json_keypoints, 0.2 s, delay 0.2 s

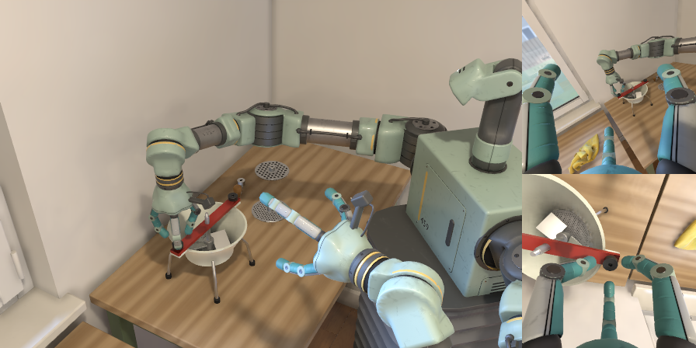R 620 -234 202, 0 -1 -100, 88 48 -1, 44, tips 0 -30 146, 26 15 147, -26 15 146. L 431 101 476, 43 -90 -7, -88 -44 17, 142, tips 0 82 147, 71 -41 147, -71 -41 147. Base. Camera 627 788 1050, -16 -81 -56, -98 21 -1
{"right": {"points": [620.9, -232.9, 322.3, 592.3, -248.8, 202.5, 648.3, -218.3, 202.1], "thumb": [0.0, -30.0, 146.4], "index": [25.8, 14.6, 146.6], "middle": [-25.7, 15.3, 146.4]}, "left": {"points": [379.4, 209.0, 484.9, 359.6, 65.6, 490.3, 502.7, 136.5, 462.5], "thumb": [0.0, 82.0, 146.6], "index": [71.1, -41.0, 146.5], "middle": [-71.1, -41.0, 146.5]}, "base": [0.0, 0.0, 0.000]}

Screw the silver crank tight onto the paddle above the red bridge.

{"right": {"points": [542.0, -307.4, 356.5, 541.4, -338.8, 236.3, 591.3, -299.3, 242.8], "thumb": [0.0, -30.1, 146.4], "index": [25.6, 14.4, 146.6], "middle": [-25.0, 15.2, 146.4]}, "left": {"points": [378.3, 209.3, 485.3, 358.5, 65.9, 490.7, 501.6, 136.8, 462.9]}}
